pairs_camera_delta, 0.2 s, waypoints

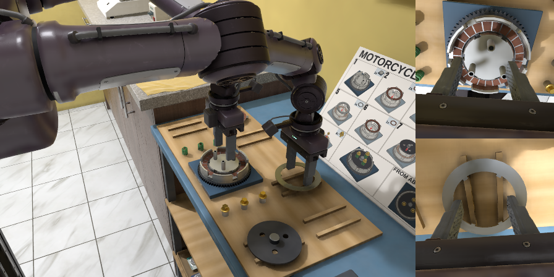R 219 80 833, 5 83 55, -40 -49 78, 56. L 41 23 857, 3 83 55, 40 50 -77, 56. Base. Camera 580, -4 -83 -55

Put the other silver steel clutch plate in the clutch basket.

R: position x=-11 y=-33 z=-22 rotation rx=+0.1 ry=-0.5 rz=+0.3 grip=+7 | L: position x=+0 y=-30 z=+28 rotation rx=-0.3 ry=+0.1 rz=-0.2 | base forward=+0 left=+0 turn_left=+0.0
